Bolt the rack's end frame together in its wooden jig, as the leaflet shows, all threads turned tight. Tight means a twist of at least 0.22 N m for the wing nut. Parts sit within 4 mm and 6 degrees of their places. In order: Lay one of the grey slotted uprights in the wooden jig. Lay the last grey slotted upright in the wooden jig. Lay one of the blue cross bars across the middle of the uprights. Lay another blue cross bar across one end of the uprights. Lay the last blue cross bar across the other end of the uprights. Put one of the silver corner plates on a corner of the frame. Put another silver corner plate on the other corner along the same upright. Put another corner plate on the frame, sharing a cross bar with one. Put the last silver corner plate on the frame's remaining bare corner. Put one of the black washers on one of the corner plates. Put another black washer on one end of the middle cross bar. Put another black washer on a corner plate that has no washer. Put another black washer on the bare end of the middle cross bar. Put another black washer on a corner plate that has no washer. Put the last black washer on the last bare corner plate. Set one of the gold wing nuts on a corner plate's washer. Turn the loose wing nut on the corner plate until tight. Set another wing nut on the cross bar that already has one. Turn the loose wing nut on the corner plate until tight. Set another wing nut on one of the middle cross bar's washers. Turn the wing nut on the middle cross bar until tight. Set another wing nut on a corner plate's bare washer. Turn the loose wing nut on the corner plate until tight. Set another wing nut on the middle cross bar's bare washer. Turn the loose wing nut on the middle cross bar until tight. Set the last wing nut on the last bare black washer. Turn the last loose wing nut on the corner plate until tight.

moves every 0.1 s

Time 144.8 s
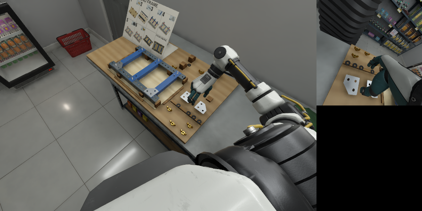C558 R550649354498600497414497448069t515505624i524588626m507589625r490541566l479539559e592597296 E474557

R507516499500493500500
R513524499501488500500
R517526499502484500500
R516518499501485500500
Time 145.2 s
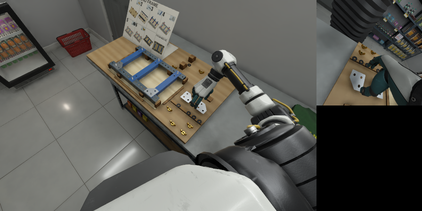C558 R555658354498600498423497437069t515505624i524588626m507589625r490541566l479539559e587603296 E474557

R511508499501489500500
R505500499
hold
hold
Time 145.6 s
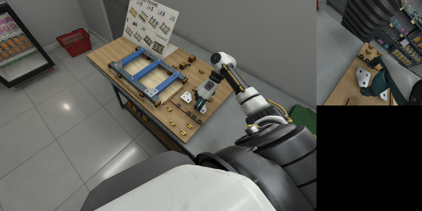C558 R558660354498600499429498429069t515505624i524588626m507589625r490541566l479539559e585604297 E474557

hold
hold
R499499499500499500500
R500499499
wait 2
